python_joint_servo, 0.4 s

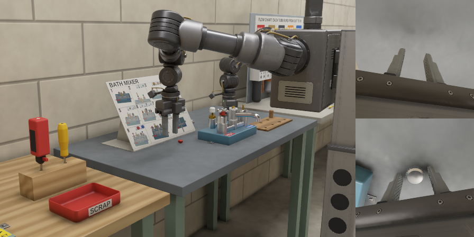R joints 99 35 -126 102 -58 1 -62, 510 -293 835, 0 -1 -100, 60 -80 1, 52. L joints 109 44 -121 118 -68 4 -32, 462 310 923, 1 -1 -100, -23 -97 0, 39. Torso joints 727. Base. Camera -346 1535 1304, 52 -82 -22, -84 -54 1
right.servo_j([1.726, 0.604, -2.205, 1.774, -1.018, 0.016, -1.076])
right.gripper.move(0.052)
left.servo_j([1.909, 0.764, -2.116, 2.066, -1.180, 0.063, -0.551])
left.gripper.move(0.039)
torso.move(0.727)
base.move(0.000, 0.000, 0.000)

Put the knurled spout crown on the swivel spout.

right.servo_j([1.725, 0.604, -2.205, 1.772, -1.018, 0.016, -1.077])
right.gripper.move(0.026)
